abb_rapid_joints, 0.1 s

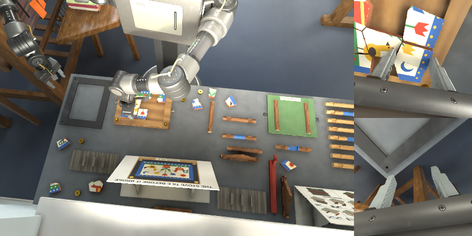R joints 116 71 -130 120 -73 -1 -115, 385 -473 122, 0 0 -100, 94 -34 0, 64. L joints 89 -14 -112 83 -68 2 105, 436 -80 46, 0 0 -100, 99 12 0, 60. Torso joints 688. Base. Camera 840 232 1179, -34 -7 -94, -21 98 1
T_ROB_R: MoveAbsJ [115.6,71.4,-129.7,119.9,-72.6,-0.7,-114.8], vmax, fine, tool0;
T_ROB_R: g_MoveTo 64.3;
T_ROB_L: MoveAbsJ [89.1,-14.2,-111.7,83.1,-68.4,1.5,104.8], vmax, fine, tool0;
T_ROB_L: g_MoveTo 59.7;
Set_torso [687.9];
Set_base [0.0,0.0,0.0];

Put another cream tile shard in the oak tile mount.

T_ROB_L: MoveAbsJ [88.7,-14.2,-112.0,82.9,-68.2,1.3,104.6], vmax, fine, tool0;
T_ROB_L: g_MoveTo 51.0;
Set_base [0.2,0.0,0.0];
